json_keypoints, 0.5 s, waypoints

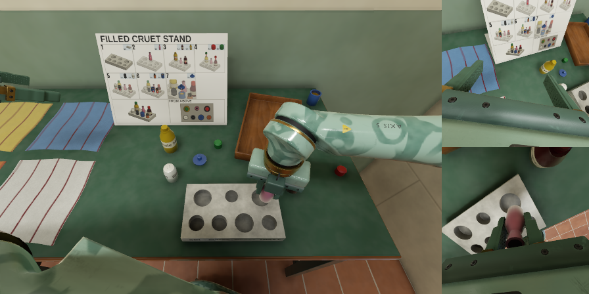R 380 -14 903, 0 0 -100, 1 -100 0, 31. L 364 526 1076, 75 -16 -65, -20 -98 1, 110. Base. Head 19 52. Camera 150 25 1333, 58 20 -79, 33 -94 0
{"right": {"points": [379.9, -14.1, 1023.0, 379.5, 11.3, 903.0, 379.8, -39.8, 903.0]}, "left": {"points": [273.9, 545.3, 1153.7, 350.6, 462.8, 1076.7, 376.5, 590.2, 1075.7]}, "base": [0.0, 0.0, 0.000], "head": [0.334, 0.906]}

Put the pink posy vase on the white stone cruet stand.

{"right": {"points": [367.1, 61.1, 1014.9, 366.8, 85.0, 895.0, 367.2, 38.3, 894.8]}, "left": {"points": [274.0, 545.4, 1154.0, 350.6, 462.8, 1077.0, 376.6, 590.1, 1076.0]}}
